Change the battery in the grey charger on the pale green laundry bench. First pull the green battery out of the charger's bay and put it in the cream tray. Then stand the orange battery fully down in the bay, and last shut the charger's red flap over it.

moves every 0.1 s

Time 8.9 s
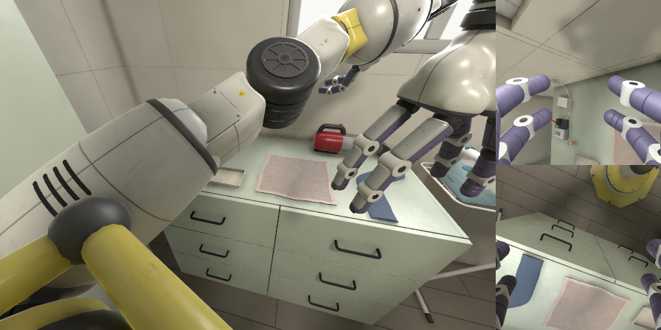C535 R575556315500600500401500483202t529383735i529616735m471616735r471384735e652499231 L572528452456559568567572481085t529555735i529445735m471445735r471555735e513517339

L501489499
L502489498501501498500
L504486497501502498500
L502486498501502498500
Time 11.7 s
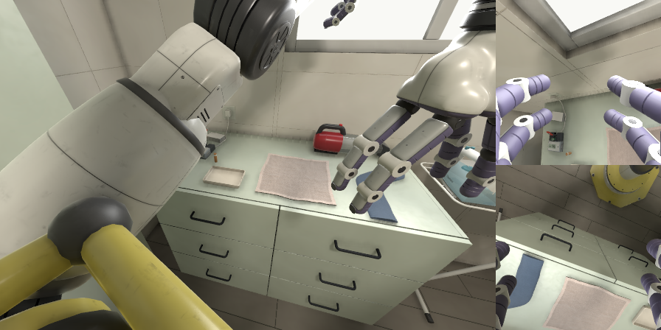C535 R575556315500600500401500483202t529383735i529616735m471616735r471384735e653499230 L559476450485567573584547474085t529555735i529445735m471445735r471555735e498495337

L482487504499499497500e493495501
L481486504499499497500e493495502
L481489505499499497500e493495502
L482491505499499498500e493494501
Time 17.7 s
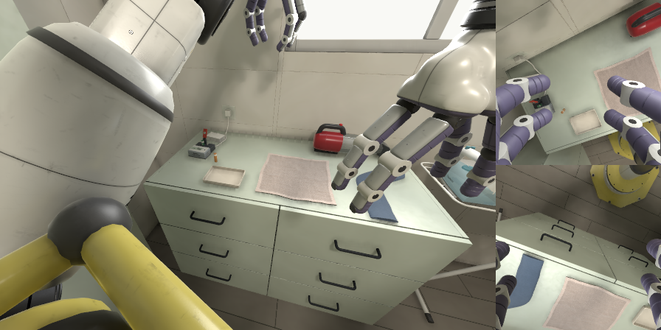C535 R575556315500600500401500483202t529383735i529616735m471616735r471384735e653499230 L521500452501597523577514438085t529555735i529445735m471445735r471555735e480481340

L477523500498499500500
L471529501498499500500e511485471
L469533500498499501500e501482475
L467535499497499501500e496484480
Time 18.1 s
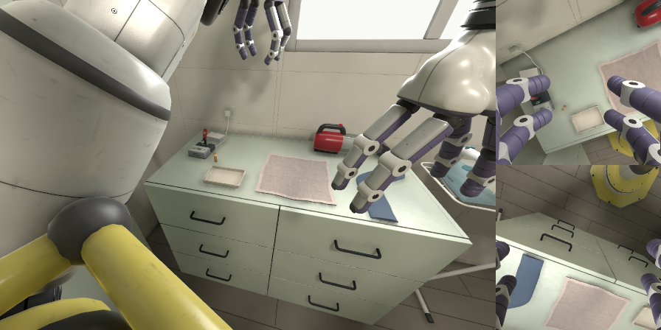C535 R575556315500600500401500483202t529383735i529616735m471616735r471384735e653499230 L510512452502598520578511438085t529555735i529445735m471445735r471555735e483475329

L468534499497499501500e496488486
L468534500497499501500e498492491
L467535500497499502500e499495494
L467535501497499502500e499497497
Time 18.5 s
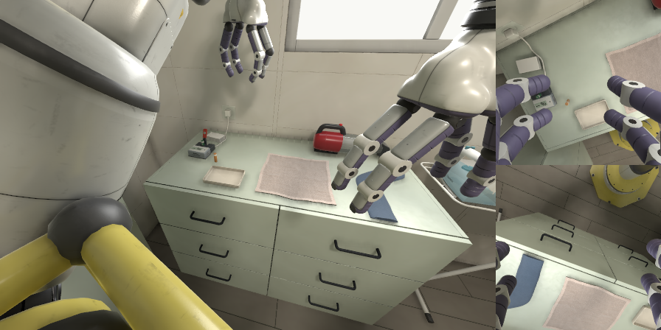C535 R575556315500600500401500483202t529383735i529616735m471616735r471384735e653499230 L496528452501599515578508438085t529555735i529445735m471445735r471555735e482471325

L468534501497500501500e503502501
L467535501497500501500e503505503
L468535501497499501500e502505505
L467535500497499501500e503506507
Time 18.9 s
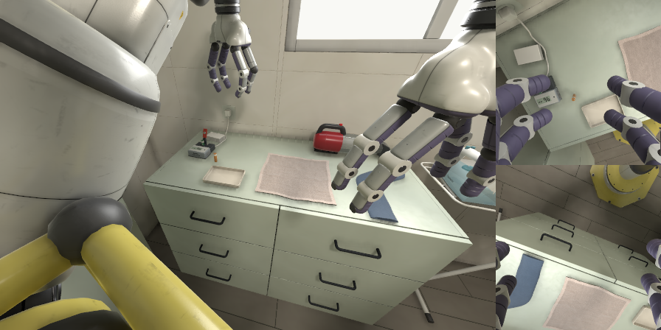C535 R575556315500600500401500483202t529383735i529616735m471616735r471384735e653499230 L482543452501599510578505438085t529555735i529445735m471445735r471555735e482472326

L468534500497499501500e506509509
L467535501496499502500e507513511
L468535501496499502500e508515514
L468535501497499501500e507515514
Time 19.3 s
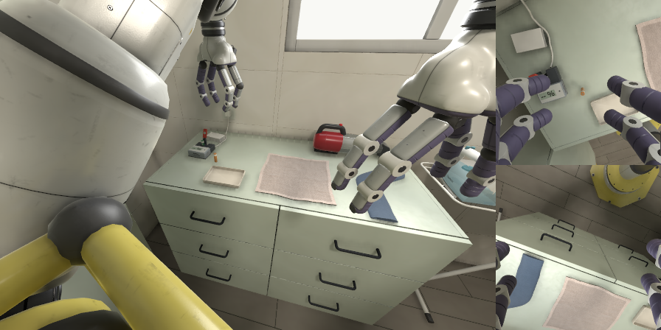C535 R575556315500600500401500483202t529383735i529616735m471616735r471384735e653499230 L470556452501600506579503438085t529555735i529445735m471445735r471555735e483476331

L469534501497500501500e502512514
L471531501497500501500e497508513
L476527501e496506511
L482519500498499502500e500508509
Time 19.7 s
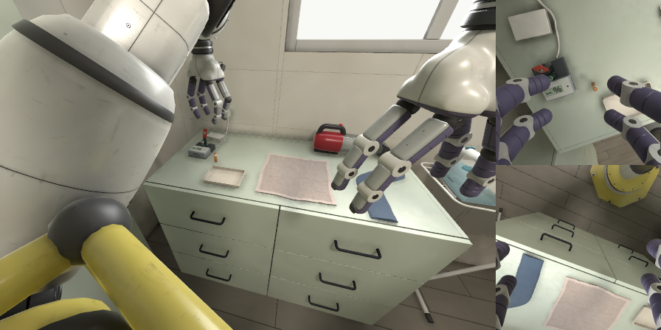C535 R575556315500600500401500483202t529383735i529616735m471616735r471384735e653499230 L456571452501600501579500438085t529555735i529445735m471445735r471555735e482480337

L488512499e504509507
L495505500e505506503
Le504503501
L501499500
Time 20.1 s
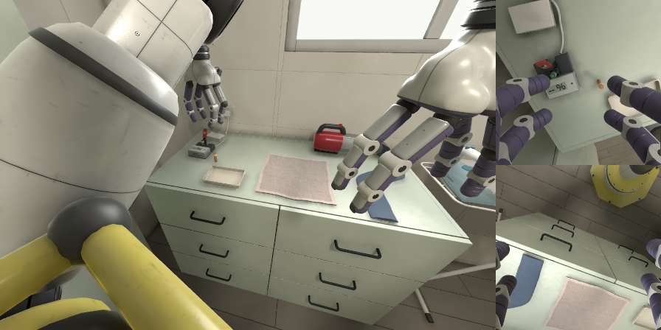C535 R575556315500600500401500483202t529383735i529616735m471616735r471384735e653499230 L452574452500600499579500439085t529555735i529445735m471445735r471555735e483482339

hold
hold
hold
L497502501t500488500i500511500m500511500r500488500
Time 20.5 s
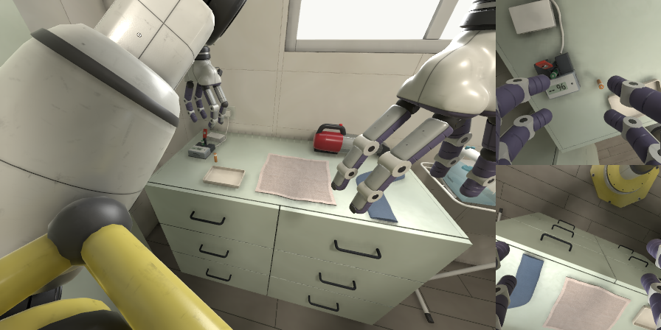C535 R575556315500600500401500483202t529383735i529616735m471616735r471384735e653499230 L453574452499600500579500439085t529555735i529445735m471445735r471555735e484482338

L495505501t500494499i500508499m500508499r500492499
L492508502t500497500i500504500m500504500r500496500
L490510502t500499500i500501500m500501500r500499500
L487512502t500489498i500514497m500513497r500486497
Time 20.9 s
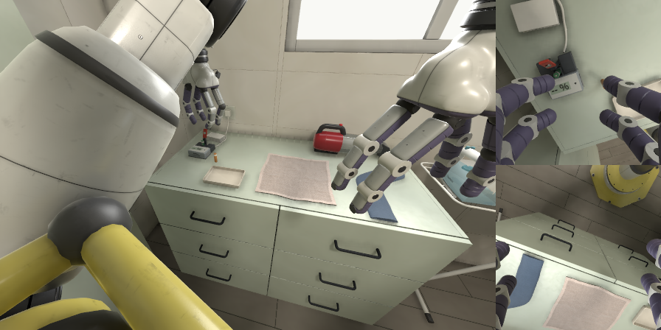C535 R575556315500600500401500483202t529383735i529616735m471616735r471384735e653499230 L450577453499600500579500439072t529549734i529452735m471452734r471548734e483483340

L484515502t500496500i500504500m500504500r500496500
L483516503t500496499i500507499m500507499r500493499e491501508
L482516504t500502502i500496502m500497502r500504502
L483515503t500501501i500497501r500503501
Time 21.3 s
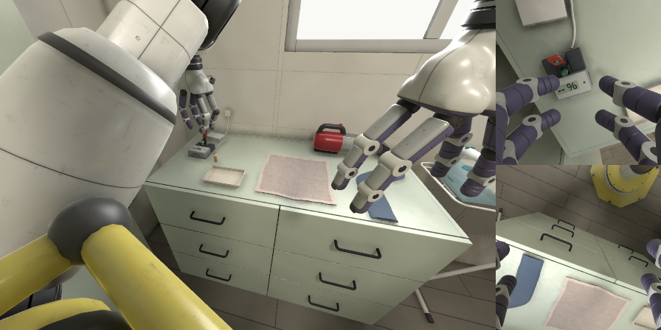C535 R575556315500600500401500483202t529383735i529616735m471616735r471384735e653499230 L443584454499600499579500439058t529543734i529459734m471459734r471540734e480484343

L484514503m500497501
L487512502
L489510501500500500500
L492507501
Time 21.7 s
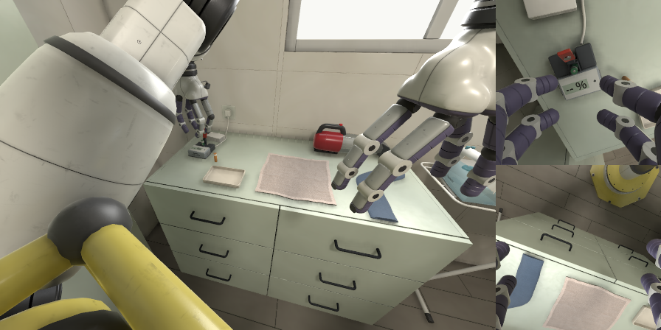C535 R575556315500600500401500483202t529383735i529616735m471616735r471384735e653499230 L437589455500600499579499439062t529544735i529457735m471456735r471543735e478485347

L495505501
Le498498500
L499501500
hold
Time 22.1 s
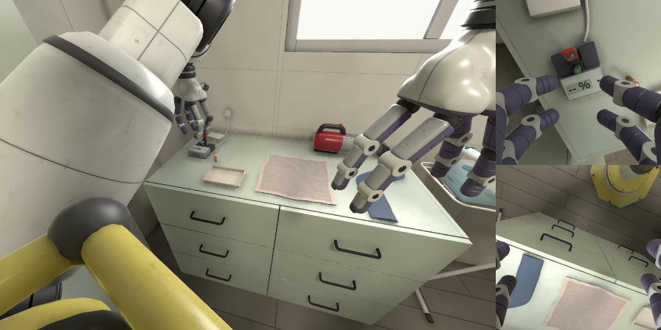C535 R575556315500600500401500483202t529383735i529616735m471616735r471384735e653499230 L435591455500600499579500439062t529544735i529457735m471456735r471543735e477485347

L500500500
L501501501t500495500i500505500m500505500r500495500
L501505501e505505502
L500511501t500495500i500505500m500505500r500495500e509511504
